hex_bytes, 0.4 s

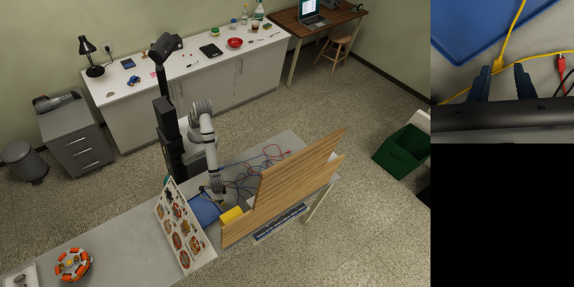R 17 1420 708, 10 100 2, -12 0 99, 32. Base. Camera 1481, 0 78 62, 100 1 0

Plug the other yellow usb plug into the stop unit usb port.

80D7C19E97DC7EE798B63800800800
